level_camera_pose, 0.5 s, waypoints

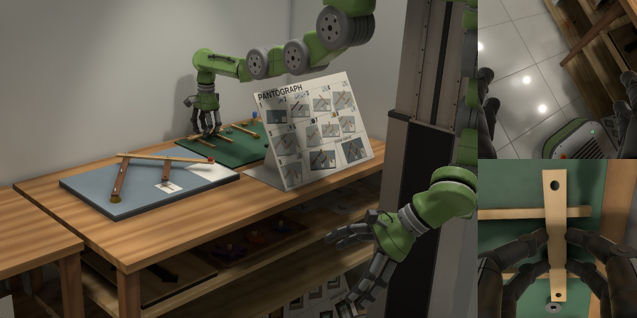R -96 778 2149, 0 100 0, -67 0 74, 14, tips 18 -15 146, 18 15 146, -18 15 146, -18 -15 146. L 223 671 1097, -67 73 12, -16 -31 94, 126, tips 18 74 147, 18 -74 147, -18 -74 147, -18 74 147. Base. Camera 809, 1 38 93, 100 -2 0
R476695787500600500433500574014t500500500i500500500m500500500r500500500 L556668524433573512484469594126t500500500i500500500m500500500r500500500 B500500500

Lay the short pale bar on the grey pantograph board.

R476683787500600500433500574000t500522490i500468483m500471485r500531484
